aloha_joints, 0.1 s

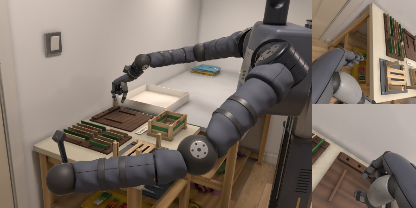R joints 60 54 -70 91 41 -63 67, 629 -335 112, 4 8 -100, 93 -38 1, 13, tips 15 27 125, 15 67 125, 6 44 74, -10 40 66, -21 39 59. L joints 45 36 -27 42 103 -91 7, 567 279 112, -50 -83 -26, -81 33 49, 96, tips 15 12 123, 21 -106 124, 4 -106 125, -13 -107 122, -28 -104 102. Torso joints 685. Camera 314 1068 609, 9 -94 -34, -99 -11 4
[0.789, 0.622, -0.468, 0.730, 1.805, -1.583, 0.117, 1.00, 0.015, 0.012, 0.123, 0.021, -0.106, 0.124, 0.004, -0.106, 0.125, -0.013, -0.107, 0.122, -0.028, -0.104, 0.102, 1.046, 0.947, -1.225, 1.584, 0.716, -1.097, 1.175, 0.14, 0.015, 0.027, 0.125, 0.015, 0.067, 0.125, 0.006, 0.044, 0.074, -0.010, 0.040, 0.066, -0.021, 0.039, 0.059, 0.685]

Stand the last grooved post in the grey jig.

[0.789, 0.621, -0.468, 0.729, 1.805, -1.583, 0.117, 1.00, 0.015, 0.012, 0.123, 0.021, -0.106, 0.124, 0.004, -0.106, 0.125, -0.013, -0.107, 0.122, -0.028, -0.104, 0.102, 1.066, 0.946, -1.211, 1.419, 0.781, -1.023, 1.011, 0.14, 0.015, 0.027, 0.125, 0.015, 0.067, 0.125, 0.006, 0.044, 0.074, -0.010, 0.040, 0.066, -0.021, 0.039, 0.059, 0.685]
